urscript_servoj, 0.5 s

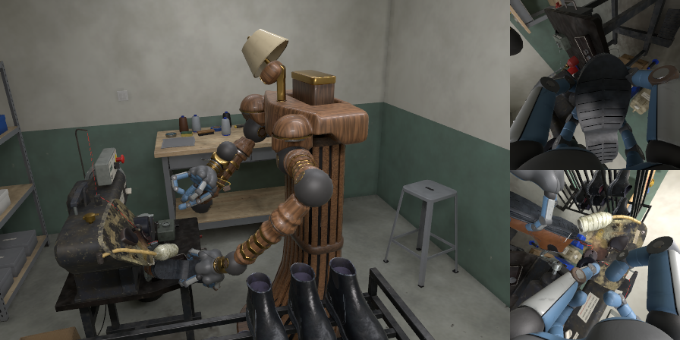R joints -15 47 -51 131 -1 -115 72, 527 244 1180, 74 40 -53, 64 -22 73, 14, tips 0 0 178, 34 0 132, 0 34 132, -34 0 132. L joints 79 103 -140 126 36 21 38, 506 275 918, 40 -78 -48, -43 31 -85, 91, tips 0 73 178, 40 -4 178, 4 -38 179, -70 2 179. Torso joints 324. Base. Camera 635 1615 1823, -26 -90 -36, -96 29 -4
servoj([-0.2583, 0.8138, -0.8858, 2.2784, -0.0142, -2.0033, 1.2545]) # right
rq_move(236) # right
set_thumb([0.000, 0.000, 0.178]) # right
set_index([0.034, 0.000, 0.132]) # right
set_middle([0.000, 0.034, 0.132]) # right
set_ring([-0.034, 0.000, 0.132]) # right
servoj([1.3830, 1.8039, -2.4441, 2.1935, 0.6208, 0.3706, 0.6665]) # left
rq_move(136) # left
set_thumb([0.000, 0.073, 0.178]) # left
set_index([0.040, -0.004, 0.178]) # left
set_middle([0.004, -0.038, 0.179]) # left
set_ring([-0.070, 0.002, 0.179]) # left
set_torso([0.324])
set_base([0.000, 0.000, 0.0000])

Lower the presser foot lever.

servoj([-0.2575, 0.8111, -0.8883, 2.2770, -0.0161, -2.0003, 1.2548]) # right
set_ring([-0.034, 0.000, 0.133]) # right
servoj([1.3481, 1.8821, -2.4168, 2.2414, 0.7342, 0.3569, 0.8906]) # left
rq_move(154) # left
set_thumb([0.002, 0.043, 0.173]) # left
set_index([0.001, 0.019, 0.155]) # left
set_middle([-0.020, 0.002, 0.154]) # left
set_ring([-0.037, -0.023, 0.170]) # left
set_torso([0.325])
set_base([0.000, 0.000, 0.0001])
